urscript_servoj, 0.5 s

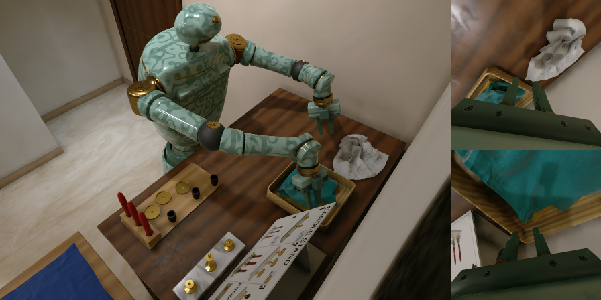R joints 104 0 -98 43 98 -84 89, 742 -67 79, 40 -12 -91, 30 95 1, 29. L joints 85 34 -53 96 105 -130 34, 626 201 154, 34 1 -94, 82 48 30, 28. Torso joints 194. Base. Camera 897 -651 897, -48 50 -72, 74 67 -2
servoj([1.8171, 0.0059, -1.7176, 0.7494, 1.7029, -1.4739, 1.5575]) # right
rq_move(188) # right
servoj([1.4835, 0.5872, -0.9309, 1.6827, 1.8298, -2.2691, 0.5947]) # left
rq_move(189) # left
set_torso([0.194])
set_base([0.000, 0.000, 0.0000])

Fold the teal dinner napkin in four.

servoj([1.7766, -0.0209, -1.7171, 0.6765, 1.6726, -1.4274, 1.5085]) # right
rq_move(195) # right
